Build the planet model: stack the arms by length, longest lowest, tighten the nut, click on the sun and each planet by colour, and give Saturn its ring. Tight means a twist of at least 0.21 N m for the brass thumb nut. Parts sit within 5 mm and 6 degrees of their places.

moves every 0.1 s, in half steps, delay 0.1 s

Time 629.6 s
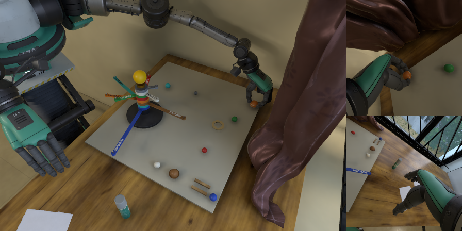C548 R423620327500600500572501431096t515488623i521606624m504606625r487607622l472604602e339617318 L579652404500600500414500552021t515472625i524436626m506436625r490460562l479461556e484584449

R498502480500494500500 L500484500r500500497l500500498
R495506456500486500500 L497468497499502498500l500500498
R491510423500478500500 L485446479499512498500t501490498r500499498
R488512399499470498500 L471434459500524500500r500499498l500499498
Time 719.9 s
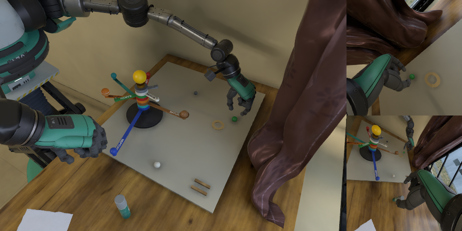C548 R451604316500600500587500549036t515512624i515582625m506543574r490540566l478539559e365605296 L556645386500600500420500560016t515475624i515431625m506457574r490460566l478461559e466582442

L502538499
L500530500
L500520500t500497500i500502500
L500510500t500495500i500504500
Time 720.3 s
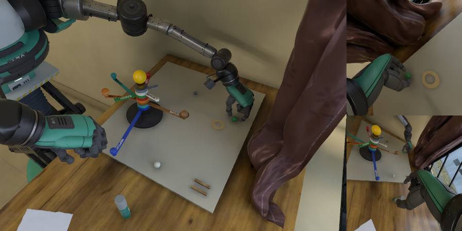C548 R451604316500600500587500549036t515512624i515582625m506543574r490540566l478539559e365605296 L557652386500600500420500560016t515475624i515431625m506457574r490460566l478461559e465587438

Lt500495500i500504500
Lt500495500i500505500
Lt500496500i500505500
Lt500496500i500505500
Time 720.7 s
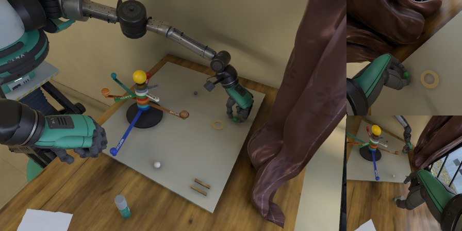C548 R451604316500600500587500549036t515512624i515582625m506543574r490540566l478539559e365605296 L557653386500600500420500560008t515469625i515436626m506457574r490460566l478461559e465587438

Lt500497499i500503499m500500499r500500499
Lt501493498i501507498m500500497r500500497l501500498
hold
Lt500491498i501508498m500500497r500500497l501499497
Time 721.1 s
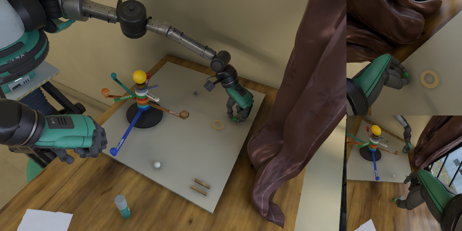C548 R451604316500600500587500549036t515512624i515582625m506543574r490540566l478539559e365605296 L557653386500600500420500560007t515468625i515437626m506456573r490460565l478461559e465587438

Lm500500497r500500497
Lm500500497r500500497l500500498
Lt501492498m500500497r500500497l500500498
L500498500
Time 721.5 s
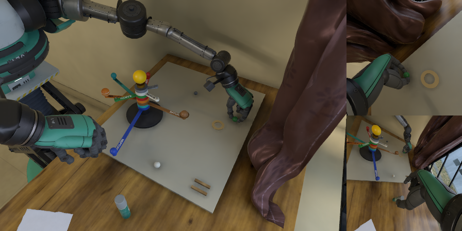C548 R451604316500600500587500549036t515512624i515582625m506543574r490540566l478539559e365605296 L557653386500600500420500560006t515468625i515438626m506456569r490460561l479460555e465587438

L500486500m500500497r500499498l500499498
L500466500
L498434501500510500500e509458522
L495406497500524500500m500499498r500499499l500499499e506450519
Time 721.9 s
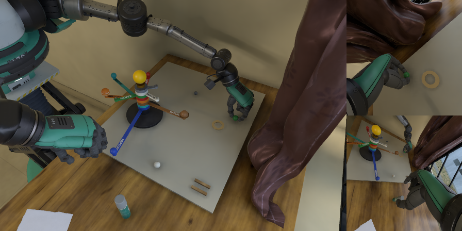C548 R451604316500600500587500549036t515512624i515582625m506543574r490540566l478539559e365605296 L557650386500600500420500559006t515468625i515438626m506456566r490459559l478459553e465585440

L492390496498532501500e504452513
L485386492499534503500
L474388491501536502500
L463392488500536500500
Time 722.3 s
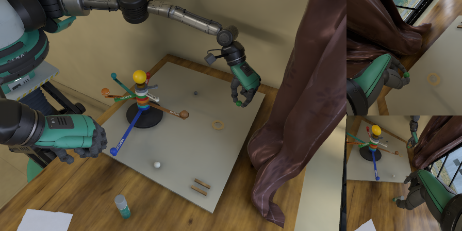C548 R451604316500600500587500549036t515512624i515582625m506543574r490540566l478539559e365605296 L554626384500600500436500577007t515468625i515438626m506455564r490459558l478458552e466573444

L446402487500536500500
L431412486501536502500
L414426487499538503500e495456558
L404440488499538503500
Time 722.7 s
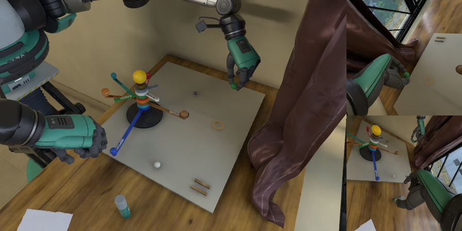C548 R451604316500600500587500549036t515512624i515582625m506543574r490540566l478539559e365605296 L542606382501600500459500591007t515468625i515438626m506455564r490459558l478458552e466563455

L395458491501536502500
L389468493501536502500
L386480496499536503500e489490560
L384488498499538503500e485494553
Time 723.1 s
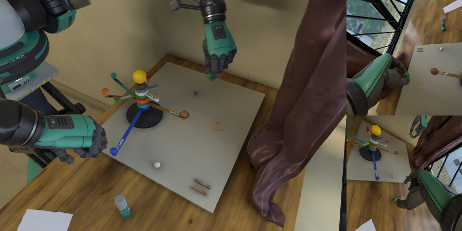C548 R451604316500600500587500549036t515512624i515582625m506543574r490540566l478539559e365605296 L520598380501600500484500599007t515468625i515438626m506455564r490459558l478458552e463559468

L384496503499538504500e487498546
L384504504501536504500
L385510506501536502500
L385516506501536502500
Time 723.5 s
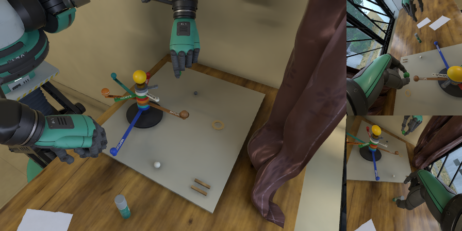C548 R451604316500600500587500549036t515512624i515582625m506543574r490540566l478539559e365605296 L499597381501600500508500600007t515468625i515438626m506455564r490459558l478458552e461559476

L385522508499536504500
L387528512499536504500e492514528
L391540513499538503500e493512525
L397550513501538502500e494514521
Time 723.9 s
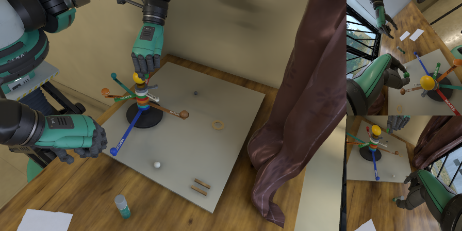C548 R451604316500600500587500549036t515512624i515582625m506543574r490540566l478539559e365605296 L475601383501600500534500594007t515468625i515438626m506455564r490459558l478458552e459562483

L410566513501536504500e499522511
L428572510501532502500e502524506
L456564507501524502500e504518499
L480546504501516502500
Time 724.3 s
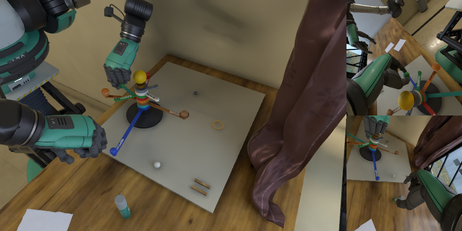C548 R451604316500600500587500549036t515512624i515582625m506543574r490540566l478539559e365605296 L455616386501600500559499581007t515468625i515438626m506455564r490459558l478458552e459567486

L494524502499508503500
hold
L500500500500500500500
hold
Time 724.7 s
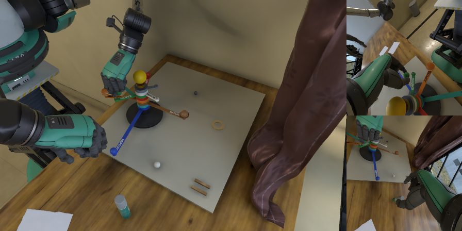C548 R451604316500600500587500549036t515512624i515582625m506543574r490540566l478539559e365605296 L454620386500600500563500578007t515468625i515438626m506455564r490459558l478458552e459568485

hold
hold
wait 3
L487504504
L476510505
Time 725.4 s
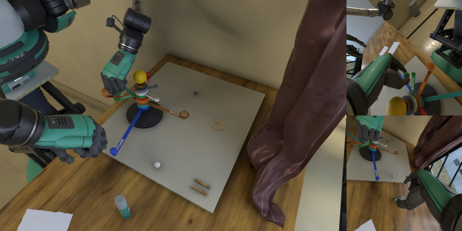C548 R451604316500600500587500549036t515512624i515582625m506543574r490540566l478539559e365605296 L454620386500600500563500578007t515468625i515438626m506455564r490459558l478458552e459568485

L481514506
L492514502
L498510501t502491498i501507498r500499499
L500508500
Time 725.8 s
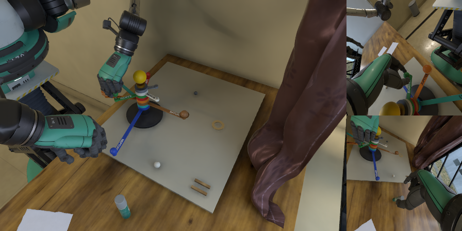C548 R451604316500600500587500549036t515512624i515582625m506543574r490540566l478539559e365605296 L451623387500600500563500578007t515468625i515438626m506455564r490459558l478458552e459569486

L500508500
L500506500
hold
hold
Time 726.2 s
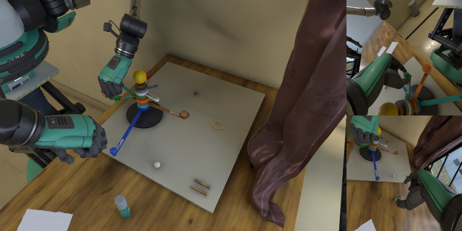C548 R451604316500600500587500549036t515512624i515582625m506543574r490540566l478539559e365605296 L451625387500600500563500578006t516467625i515437626m506455564r490458557l478458552e459569486

hold
L500502500t500496499i500504499
L500504500t499500500i500501500
Lt500501500i500499500
hold
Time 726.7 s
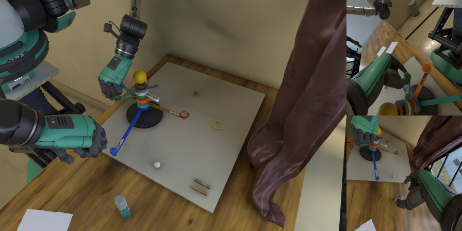C548 R451604316500600500587500549036t515512624i515582625m506543574r490540566l478539559e365605296 L451625387500600500563500578008t515469625i515437626m506455564r490458557l478458552e459570486

L498492501
L497486499t500495499i501504499m500501510r500502509l501503507
L497488499t500490497i501509497m500501509r500502508l501502506
Lt501485496i502514496m500501503r500500503l501501502
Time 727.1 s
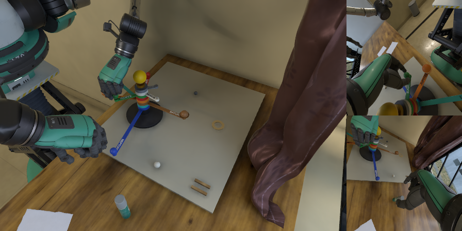C548 R451604316500600500587500549036t515512624i515582625m506543574r490540566l478539559e365605296 L451624387500600500563500578007t515468625i516436626m507456570r490460562l479460556e459569486

Lt501484495i502515495m500500497r500500497l501500498
Lt502485495r500500497l501500498
Lm500500497r500500497l500500498
Lm500500497r500500497l500500498
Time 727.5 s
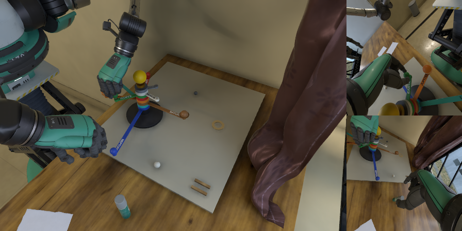C548 R451604316500600500587500549036t515512624i515582625m506543574r490540566l478539559e365605296 L451624387500600500563500578005t515467624i515438625m507456569r490460561l479461556e459569486

Lm500500497l500500498
Lm500500497r500499497l500499498
hold
Lm500499498l500499498
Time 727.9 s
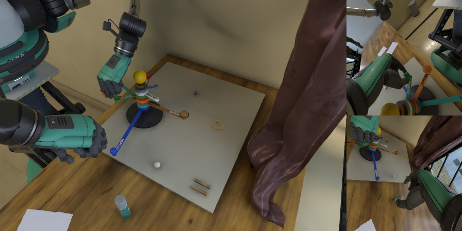C548 R451604316500600500587500549036t515512624i515582625m506543574r490540566l478539559e365605296 L451624387500600500563500578005t515467624i515438625m507456565r491459558l479460553e459569486

Lm500499498r499499499l500499499
hold
L500498500
L500494500r500499499l500499499
L500492500
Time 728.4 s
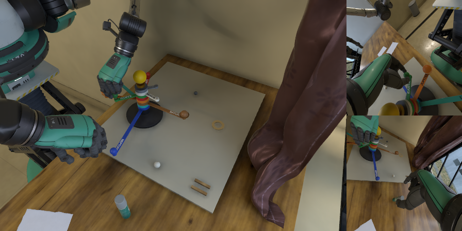C548 R451604316500600500587500549036t515512624i515582625m506543574r490540566l478539559e365605296 L451623387500600500563500578005t515467624i515438625m507455563r490458556l478458551e459569486

L500494500
hold
hold
L500502500t502482494i503518494l500501501
L500504500t504472488i505528488m500500501r500500501
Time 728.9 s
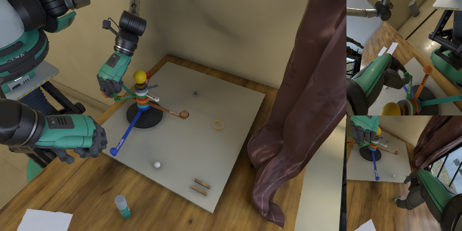C548 R451604316500600500587500549036t515512624i515582625m506543574r490540566l478539559e365605296 L451623387500600500563500578005t515466624i515438625m507455563r490457556l478458551e459569486

L498506501t505466484i507532484
L498508501i506532484
L500510500m500500499r500499499
L500510500l501499499
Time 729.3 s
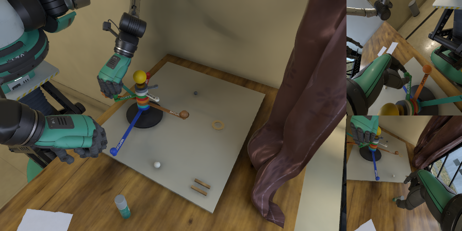C548 R451604316500600500587500549036t515512624i515582625m506543574r490540566l478539559e365605296 L451624387500600500563500578004t515466624i515439625m507455563r490457556l478459551e459569486

L500510500
L501512502
L501512502
hold
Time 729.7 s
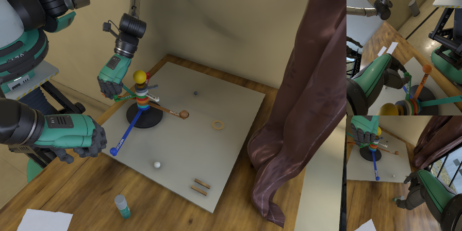C548 R451604316500600500587500549036t515512624i515582625m506543574r490540566l478539559e365605296 L451624387500600500563500578004t515466624i516439625m507455562r490457556l478458551e459570486

hold
L501506502
L500500500t504474489i505525489
L500500500t501491497i501509497
Lt500501500i500499500
Lt500501500i500499500
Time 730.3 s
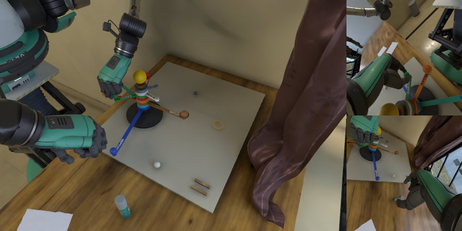C548 R451604316500600500587500549036t515512624i515582625m506543574r490540566l478539559e365605296 L451624387500600500563500578005t515466624i515438625m507455562r490457556l478458551e459570486

Lt500502500i500499500
Lt500502500i500498500
Lt500507500i500495500m500500502r500501501l500501501
Lt500507500i500494500m500501506r500501502
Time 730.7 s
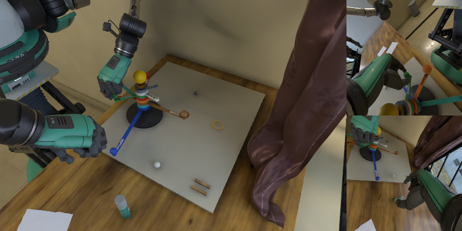C548 R451604316500600500587500549036t515512624i515582625m506543574r490540566l478539559e365605296 L451624387500600500563500578009t515469624i515435625m507455563r490457556l478458551e459570486

Lt500505500i500497500m500502507r500502506l501502505
Lm499501507r500501504l500501504
Li500501500m499500506r500502506l500501506
Lm500500502r500501505l500501504
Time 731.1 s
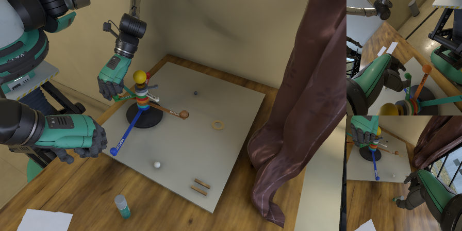C548 R451604316500600500587500549036t515512624i515582625m506543574r490540566l478539559e365605296 L451624387500600500563500578016t515475624i515430625m506457571r490459561l478460555e459570486

L500498500m500500502l501501503
L500490500m500499502
L500480500
L500470500r500500501l500500501e498484501
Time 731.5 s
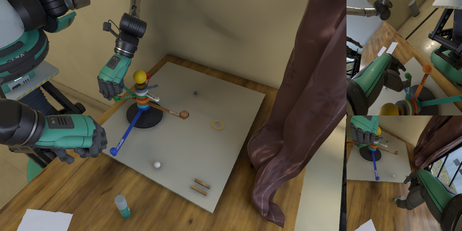C548 R451604316500600500587500549036t515512624i515582625m506543574r490540566l478539559e365605296 L451623387500600500563500578017t515476624i515431625m506457574r490460565l479461559e459569486

L500468500
L500478500
hold
hold
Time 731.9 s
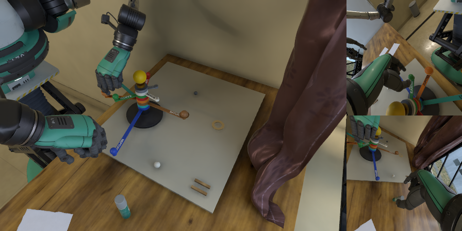C548 R451604316500600500587500549036t515512624i515582625m506543574r490540566l478539559e365605296 L451618387500600500563500578017t515476624i515431625m506456574r490460566l479461560e458567486

hold
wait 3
L498510501t500495500i500504500
L498522501
L498526501i500505500
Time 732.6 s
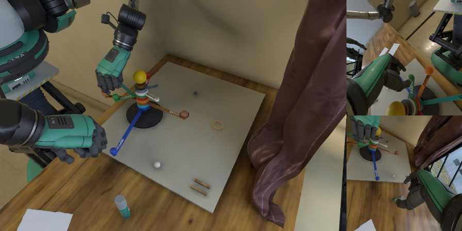C548 R451604316500600500587500549036t515512624i515582625m506543574r490540566l478539559e365605296 L450619387500600500563500578014t515473624i515433625m506456574r490460566l479461560e459568486

L500524500t500497499i500503499r500500499
L500514500t501493498i501508498m500500498r500500498l500500498
Lt500501500i500501500m500501500r499500500l501500500
Lt500497499i500504499m500500499r500500499l500500499
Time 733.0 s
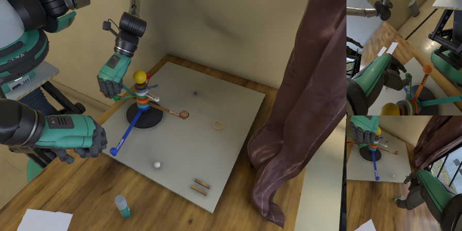C548 R451604316500600500587500549036t515512624i515582625m506543574r490540566l478539559e365605296 L451623387500600500563500578004t515467623i516440624m506456573r490460565l478461559e459569486

Lt499503501i499498501m500500501r500500501l500500501
Lt500499501i500501501
Lt500499501i500501501
Lt500496500i500504500
Lt500496500i500505500
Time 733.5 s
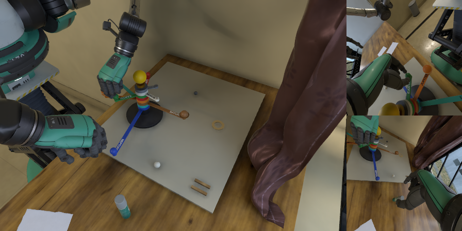C548 R451604316500600500587500549036t515512624i515582625m506543574r490540566l478539559e365605296 L451623387500600500563500578004t515467624i516440625m506457574r490460566l478461560e459569486

Lt500496500i501505500
Lt500496500i500501500
Lt500496499i501505498
Lt500494498i501507497m500500497r500500498l501500498
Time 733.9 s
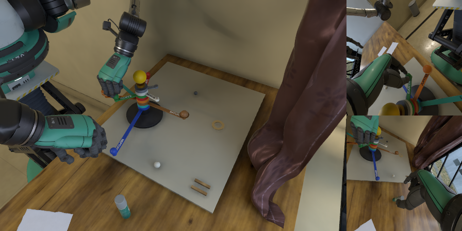C548 R451604316500600500587500549036t515512624i515582625m506543574r490540566l478539559e365605296 L451623387500600500563500578000t515464625i516443626m506457574r490460566l478461560e459569486

Lr500500497l501500497
Lt501494498i501506498m500500497r500500497
Li500504500m500500497r500500497l500499498
Li501504499r500499498l500499498
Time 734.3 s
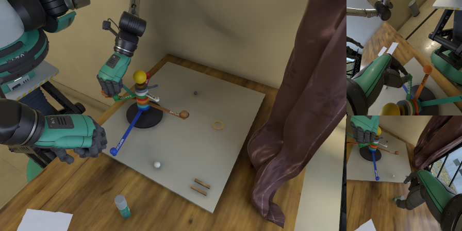C548 R451604316500600500587500549036t515512624i515582625m506543574r490540566l478539559e365605296 L450623387500600500563500578000t515461623i517448624m506456571r490460563l479461557e459569486

Lm500500498
L499504503r500499499
hold
hold
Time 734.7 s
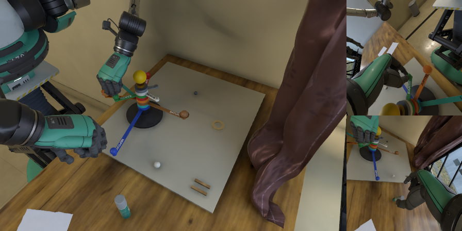C548 R451604316500600500587500549036t515512624i515582625m506543574r490540566l478539559e365605296 L450623387500600500563500578000t515460623i517448624m506456569r490459561l479460555e459569486

L501506502
L502508499m500500501r500500501l500500501
L502510499
L501514502i500504499
